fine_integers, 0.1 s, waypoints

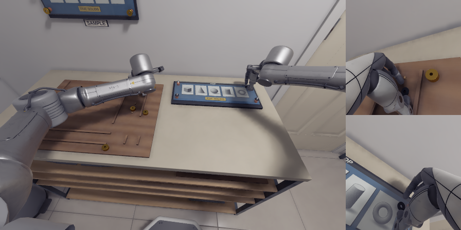R 802 -308 39, -1 -1 -100, 100 -2 -1, 15, tips 16 28 122, 18 73 124, 7 47 80, -11 44 71. L 728 240 16, 0 1 -100, -77 -64 0, 16, tips 16 -28 122, 18 -73 124, 7 -47 80, -11 -43 71. Base. Camera 135 8 520, 66 7 -75, 11 -99 0
80207,-30758,3892,22383,22041,-136,1542,1603,2826,12196,1782,7297,12384,707,4679,8032,-1071,4355,7123,72785,24012,1610,-28382,13333,80,1579,1596,-2785,12200,1764,-7294,12375,700,-4673,8038,-1064,-4340,7107,0,0,0

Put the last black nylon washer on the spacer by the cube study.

80235,-30780,3510,22291,22125,93,201,1758,3753,12197,1887,6534,12392,707,4681,8043,-1073,4365,6959,72782,24064,1036,-28388,13326,62,240,1750,-3711,12201,1860,-6667,12373,617,-4681,8018,-1062,-4344,7026,9,18,8
